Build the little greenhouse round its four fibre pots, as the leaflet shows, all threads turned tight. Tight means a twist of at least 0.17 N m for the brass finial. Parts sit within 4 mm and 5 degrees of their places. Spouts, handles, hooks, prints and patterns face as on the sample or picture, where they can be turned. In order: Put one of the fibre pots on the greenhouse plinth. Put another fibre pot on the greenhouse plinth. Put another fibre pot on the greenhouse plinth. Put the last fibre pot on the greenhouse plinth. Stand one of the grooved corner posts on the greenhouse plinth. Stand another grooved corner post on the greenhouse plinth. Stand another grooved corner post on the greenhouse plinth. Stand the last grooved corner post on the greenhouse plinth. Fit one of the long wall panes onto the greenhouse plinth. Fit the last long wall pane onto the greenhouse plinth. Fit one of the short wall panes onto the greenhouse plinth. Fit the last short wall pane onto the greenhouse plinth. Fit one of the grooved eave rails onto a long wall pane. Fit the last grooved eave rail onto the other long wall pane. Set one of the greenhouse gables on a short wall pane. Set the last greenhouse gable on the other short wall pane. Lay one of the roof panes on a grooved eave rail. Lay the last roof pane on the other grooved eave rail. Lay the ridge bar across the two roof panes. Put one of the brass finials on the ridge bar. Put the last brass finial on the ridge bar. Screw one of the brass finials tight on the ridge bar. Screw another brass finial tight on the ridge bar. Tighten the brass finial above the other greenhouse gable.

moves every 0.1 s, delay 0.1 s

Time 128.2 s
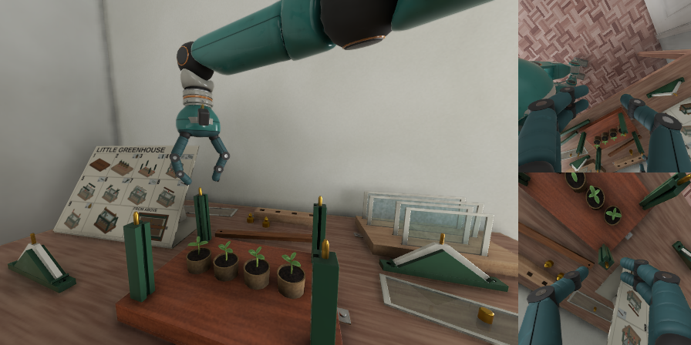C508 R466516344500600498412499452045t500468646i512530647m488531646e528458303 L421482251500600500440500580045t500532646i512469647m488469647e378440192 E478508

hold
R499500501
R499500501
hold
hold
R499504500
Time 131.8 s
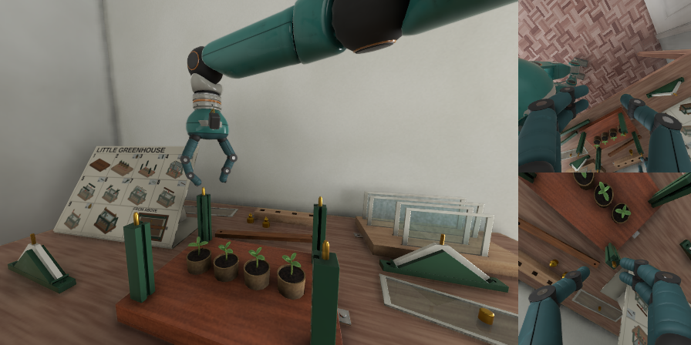C508 R470514346500600500412500453039t500472646i512528646m488529647e532457304 L421482251500600500440500580045t500532646i512469647m488469647e378440191 E478508

R533483481499516500500i500496500e549479508
R545495477499520500500i500496500
R551503474499524500500t500505498i500497499m500496499
R555508475499526500500t500501500i500498500m500498500
R557509477499527501500t500499500i500498500m500490500e564492492
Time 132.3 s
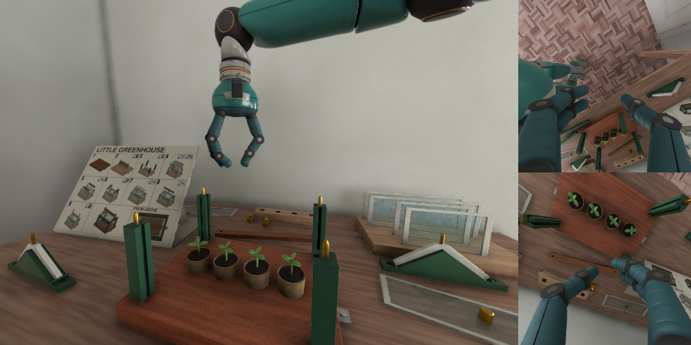C508 R493506335500600499401500487021t500485645i512517646m488528646e566446307 L421482251500600500440500580045t500532646i512469647m488469647e378440192 E478508

R559509481499529501500t500498501i500499501m500489501
R560508484499530500500t500501500i500499500m500495500
R562510489499530500500t500512495i500491497m500494497
R562509493500530500500t500499500i500499500m500496500
R562509498500531500500t500497501i500501501
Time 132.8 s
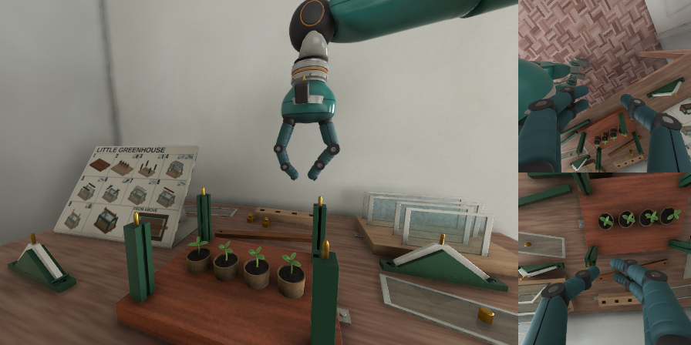C508 R526511326498600500409498541009t500489643i512512645m488518645e599445296 L421482251500600500440500580045t500532646i512469647m488469647e378440192 E478508

R562509503500531500500e544504471
R561510508499530500500t500497501e536503472
R560509512500531500500
R560509517501530499500i500501500
R559509521500530499500
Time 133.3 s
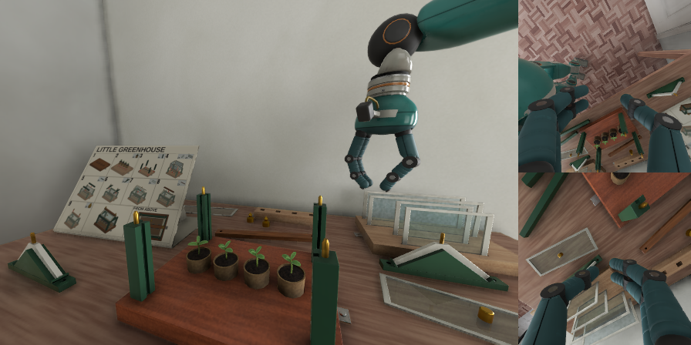C508 R559515330498600501448498585015t500483645i512515647m488516647e619448281 L421482251500600500440500580045t500532646i512469647m488469647e378440192 E478508

R557509525500529500500
R555509529501528500500
R552508532501527499500
R551508534501527499500
R545507534501524499500e492502511
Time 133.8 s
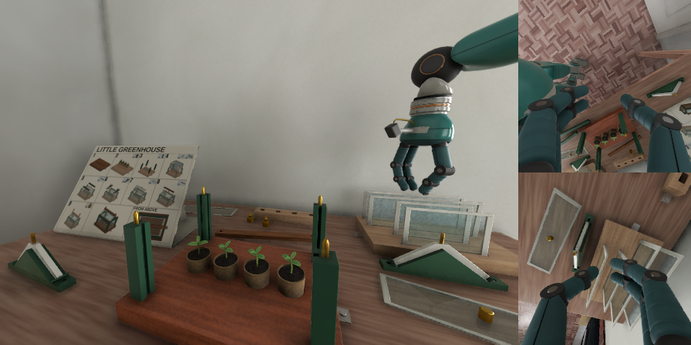C508 R587520344500600502494498600015t500483645i512516647m488516647e623451278 L421482251500600500440500580045t500532646i512469647m488469647e378440192 E478508

R539506532501521499500e488501515
R528504525501515499500
R517505515501509499500
R508501508
hold
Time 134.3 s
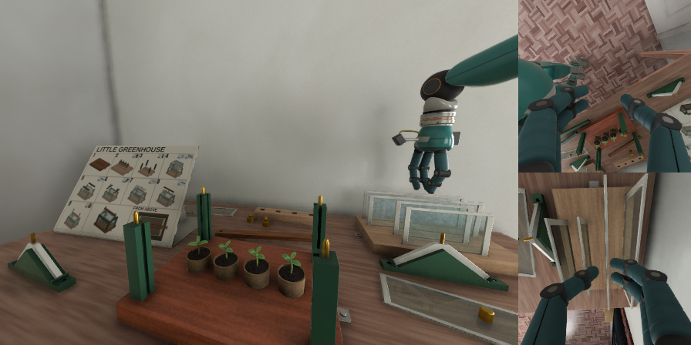C508 R606523359502600503529497596015t500483645i512516647m488516647e618453284 L421482251500600500440500580045t500532646i512469647m488469647e378440192 E478508

hold
hold
R499505501t500503500i500497500m500497500
R498510501t500504499i500496499m500496499
R498517501t500502500i500497500m500497500
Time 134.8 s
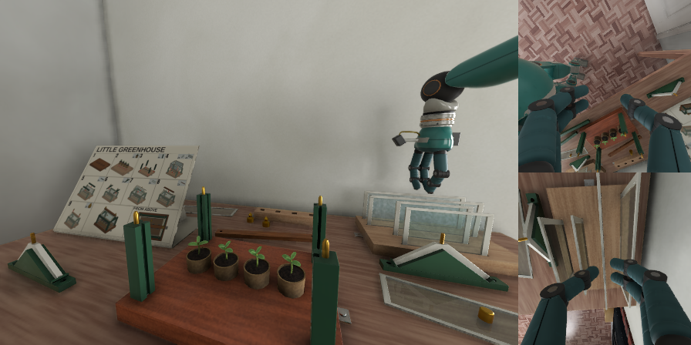C508 R606524359502600503529496596015t500484645i512515647m488515647e618453285 L421482251500600500440500580045t500532646i512469647m488469647e378440192 E478508

R498521501t500505499i500496499m500496499
R499518501t500502500i500498500m500498500
R500512501501500500500t500505498i500496498m500496498
R500506500t500499500i500501500m500501500
Rt500504499i500497499m500497499
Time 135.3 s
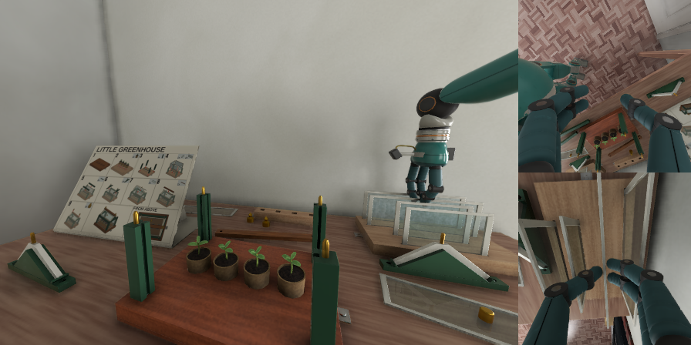C508 R605533360502600504529496596003t500489644i512510645m488510645e617456286 L421482251500600500440500580045t500532646i512469647m488469647e378440192 E478508

Rt500508497i500494498m500494498
Rt500513494i500490496m500490496
Rt500520489i500484493m500484493
Rt500524485i500480490m500480490
Rt500524485
Rt500525484i500479489m500479489
hold
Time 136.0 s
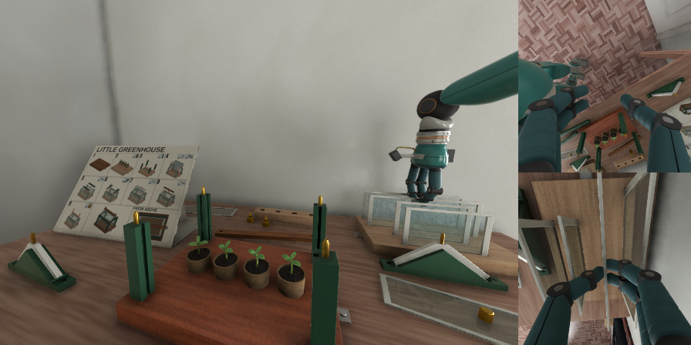C508 R605534360502600504529496596000t500493643i512508645m488508645e617456286 L421482251500600500440500580045t500532646i512469647m488469647e378440192 E478508

hold
R500496500
R500490500
R500479499
R498469499500499501500
R495457498500497501500
R493448496499495500500
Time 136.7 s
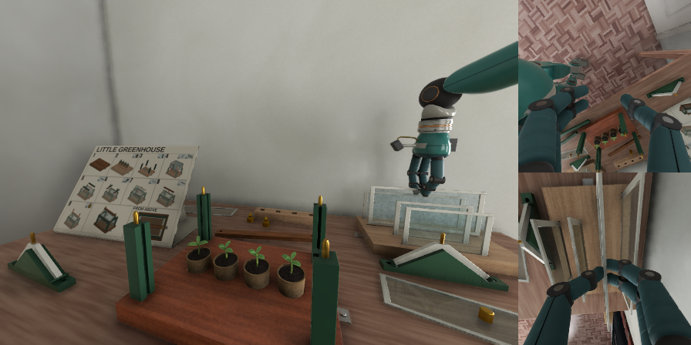C508 R605525360501600504528496596000t500493643i512508645m488508645e618454284 L421482251500600500440500580045t500532646i512469647m488469647e378440192 E478508

R490444494499493500500
R485444492500489500500e498483495
R476454488500482500500
R466465483500475500500
R456479478500467500500
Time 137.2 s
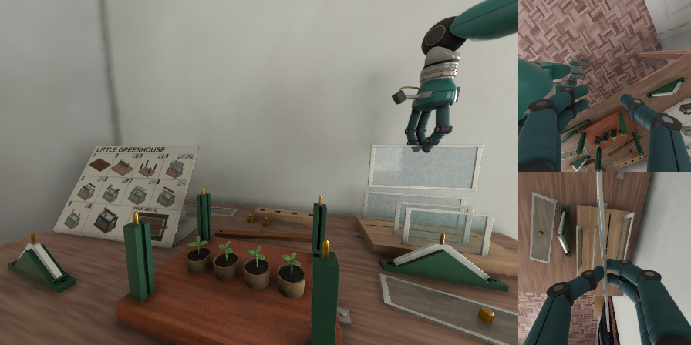C508 R597497356500600504509495599000t500493643i512508645m488508645e618446281 L421482251500600500440500580045t500532646i512469647m488469647e378440192 E478508

R449488475501461500500
R445493473500459501500
R443494472500458501500
R443495472500458501500
R443495472500458501500e488491509
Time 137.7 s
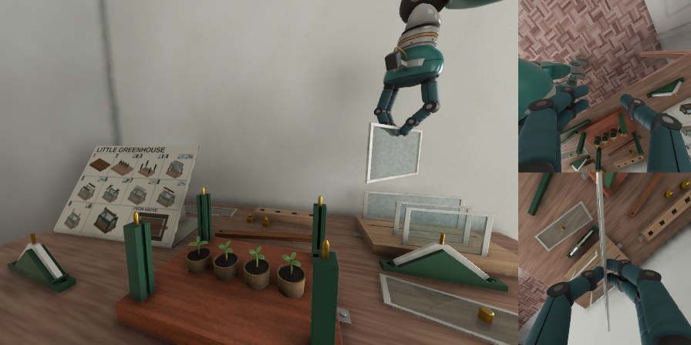C508 R570489342497600505441495581000t500493643i512508645m488508645e617444281 L421482251500600500440500580045t500532646i512469647m488469647e378440192 E478508

R444494473500459501500
R444493473500459501500
R444495473500458501500
R444495473500458501500e472491517
R444494472500458502500e467491518
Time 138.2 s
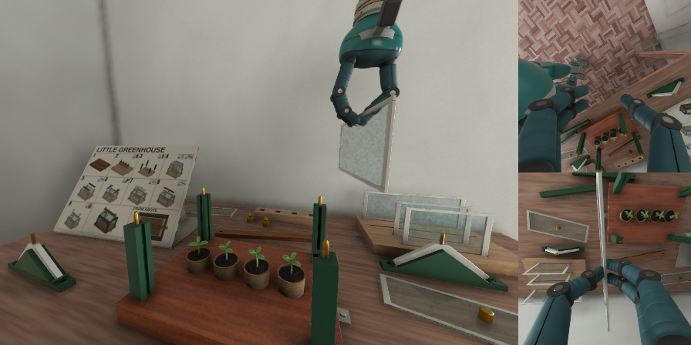C508 R539486326493600501401493513000t500493643i512508645m488508645e607440288 L421482251500600500440500580045t500532646i512469647m488469647e378440192 E478508

R443493472500458502500e463492518
R443494472500458501500e457494519
R444494473500458501500e453494517
R444496473500458501500e449497516
R446496474500460501500e448498512
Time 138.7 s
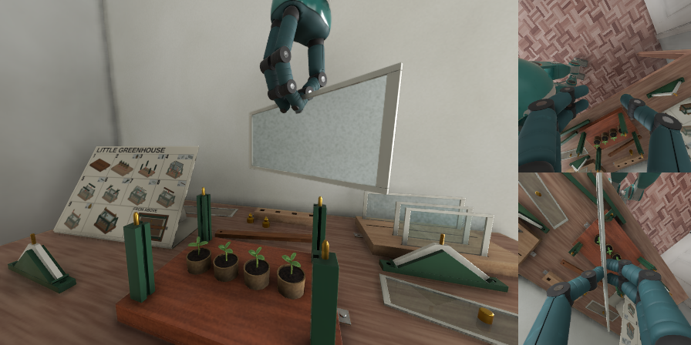C508 R505483309493600494427491432000t500493643i512508645m488508645e579435300 L421482251500600500440500580045t500532646i512469647m488469647e378440192 E478508

R452503476500465501500e453502509
R462511481500472501500e462506507
R477520489500482501500e477509506
R488524495500491501500
R496520498
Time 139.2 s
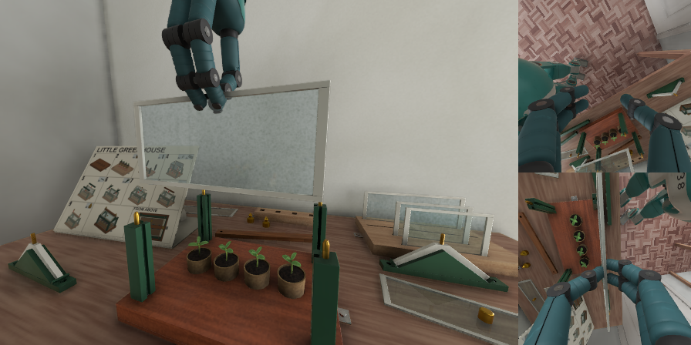C508 R485487299496600491470490405000t500493643i512508645m488508645e562437303 L421482251500600500440500580045t500532646i512469647m488469647e378440192 E478508

R500514500
R501506500500500500500
R501502500
hold
Rt500524485 L500500500
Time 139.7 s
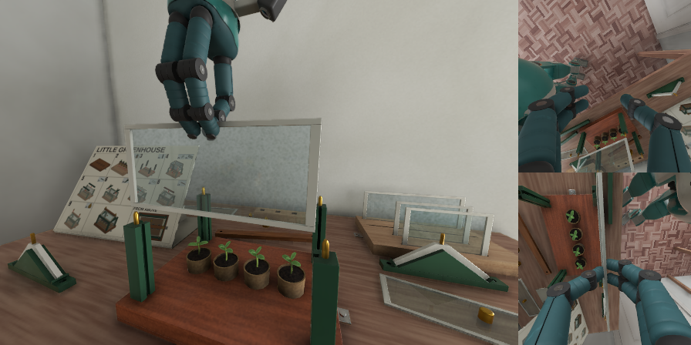C508 R484494298496599491472490404000t500493643i512507645m488508645e561440305 L421482251500600500440500580045t500532646i512469647m488469647e378440192 E478508

hold
R501502500500501498500
R501505500499501497500
R501508500499501496500
R501510500
R501510500500500498500
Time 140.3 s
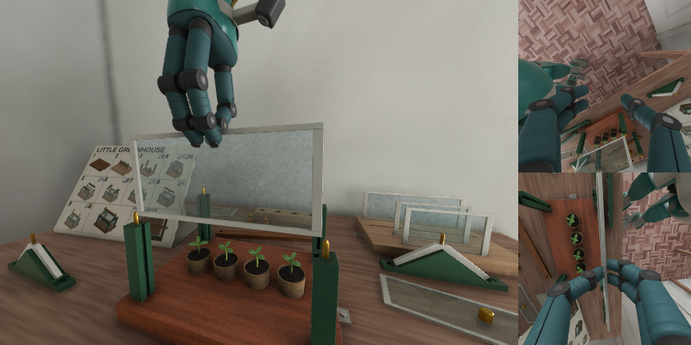C508 R485497298501599490471490405000t500493643i512507645m488507645e560442305 L421482251500600500440500580045t500532646i512469647m488469647e378440192 E478508

R500509500
R498507501
R496505501
R496504501
R498505501
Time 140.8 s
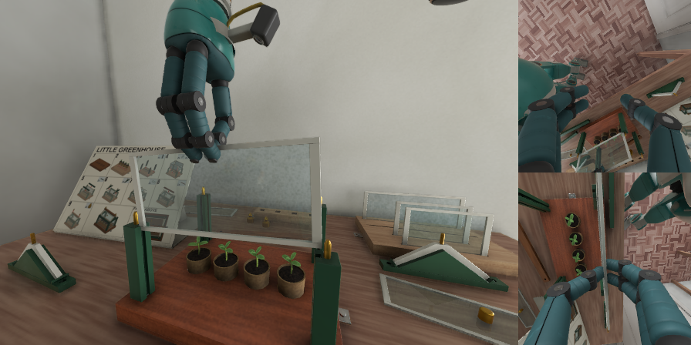C508 R484500298502599490471491405000t500493643i512507645m488508645e558443306 L421482251500600500440500580045t500532646i512469647m488469647e378440192 E478508

R501505500500500502500
R503504499501500503500
R504501499501500503500
R504500499501500503500
hold
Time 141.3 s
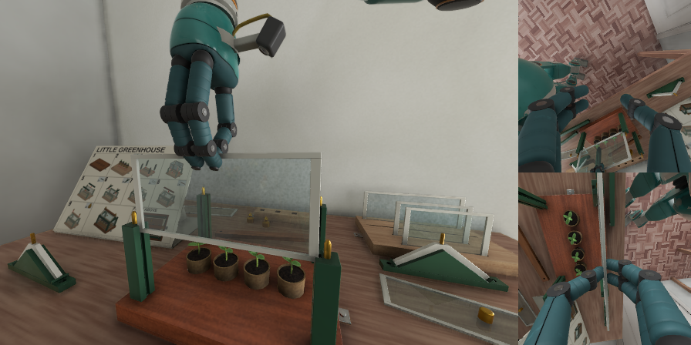C508 R485502298497600491471490405000t500493643i512507645m488507645e562444306 L421482251500600500440500580045t500532646i512469647m488469647e378440192 E478508

R501500500
hold
hold
R500505500
R500511500e500502501
R500520500e499506502
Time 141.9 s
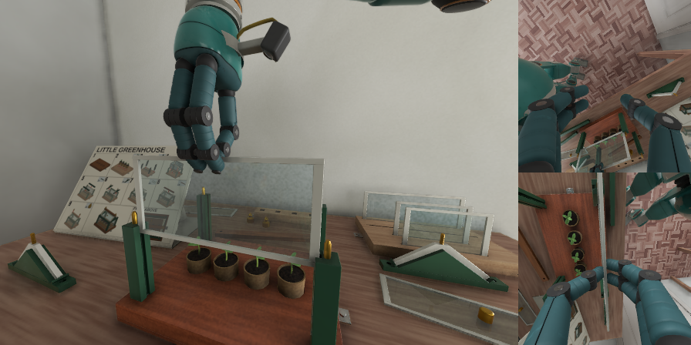C508 R485504298497600491471490405000t500493643i512507645m488507645e562445306 L421482251500600500440500580045t500532646i512469647m488469647e378440192 E478508

R500526500e499510503
R500530500
R501532500
R501530500
R500527500
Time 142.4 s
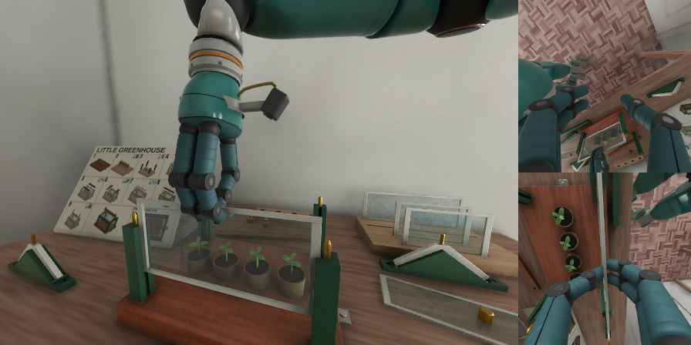C508 R486520298497600491471490405000t500493643i512507645m488508645e562453309 L421482251500600500440500580045t500532646i512469647m488469647e378440192 E478508

R500522500
R500516500
R500509500500500500500
R500505500
hold
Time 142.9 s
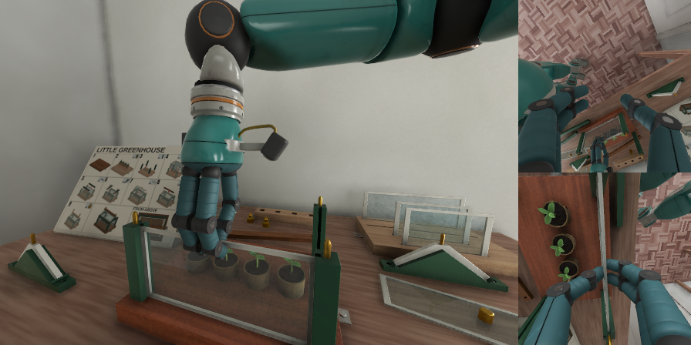C508 R485528298497600491471490405000t500493643i512507645m488507645e561457310 L421482251500600500440500580045t500532646i512469647m488469647e378440192 E478508

hold
Rt500518490i500484492m500484492
Rt500506497i500494498m500494498
Rt500499500i500501500m500501500
Rt500498500i500502500m500502500
Rt500497500i500503500m500503500
hold
Ri500502500m500502500
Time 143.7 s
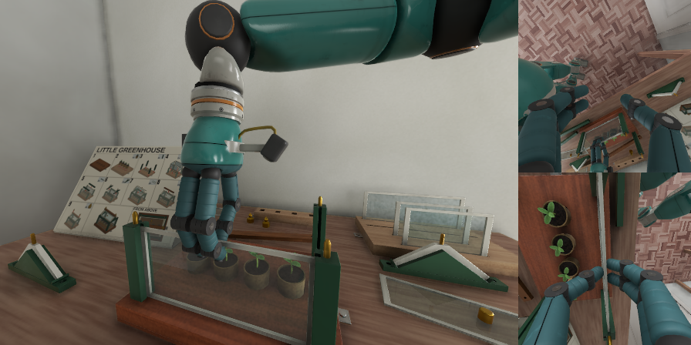C508 R485528298497600491471490405003t500490643i512510645m488510645e561457310 L421482251500600500440500580045t500532646i512469647m488469647e378440192 E478508

Rt500498500i500502500m500503500
Rt500496501i500503501m500503501
Rt500496502i500503501m500503501
Rt500496502i500503501
Rm500502501
hold
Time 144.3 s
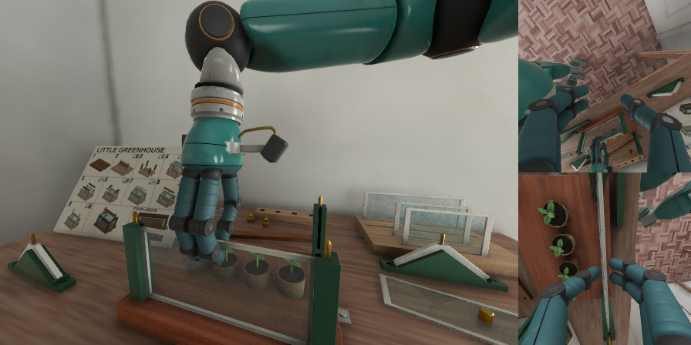C508 R485528298497600491471490405014t500484645i512515646m488515646e561457310 L421482251500600500440500580045t500532646i512469647m488469647e378440192 E478508

R500499500
R500494500e499494499
R500487500e500490498
R502476501500501500500e503486497
R505466503500504500500e508483495
R514465508500510500500e518482494
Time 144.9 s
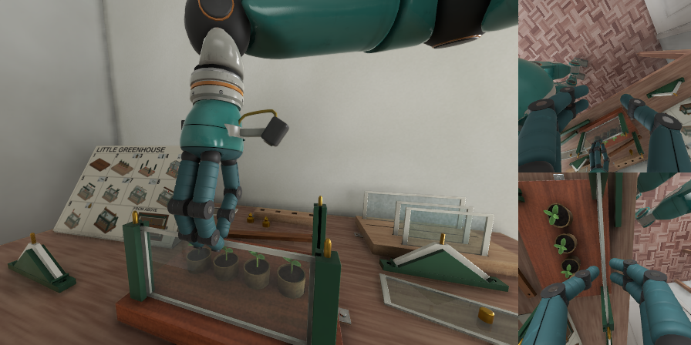C508 R486520298497600491470490405014t500484645i512515646m488515647e563451308 L421482251500600500440500580045t500532646i512469647m488469647e378440192 E478508

R525469514500518500500
R538484520500526499500
R547493526500533499500
R552500530500537499500e550497486
R554503531500539499500e549498482
